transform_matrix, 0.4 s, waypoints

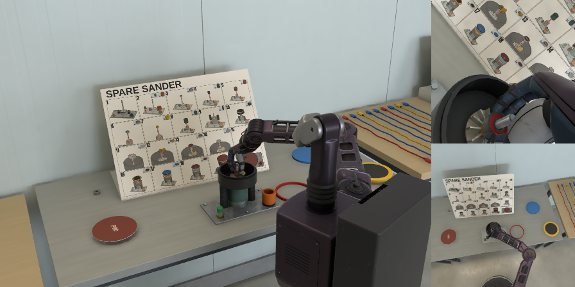R 593 -298 142, 1 -1 -100, 98 -18 1, 23, tips 13 20 104, 20 56 106, 5 57 105, -9 36 47, -18 35 43. Base. Camera -483 810 952, 66 -62 -42, -70 -72 -4
matrix: 0.177 0.984 0.008 0.593 0.984 -0.177 -0.006 -0.298 -0.005 0.009 -1.000 0.142; gripper: 0.023; thumb: 0.013 0.020 0.104; index: 0.020 0.056 0.106; middle: 0.005 0.057 0.105; ring: -0.009 0.036 0.047; little: -0.018 0.035 0.043
base: 0.000 0.000 0.000

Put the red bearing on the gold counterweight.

matrix: 0.177 0.984 0.007 0.593 0.984 -0.177 -0.007 -0.299 -0.005 0.008 -1.000 0.139; gripper: 0.025; thumb: 0.013 0.018 0.104; index: 0.020 0.057 0.106; middle: 0.005 0.059 0.105
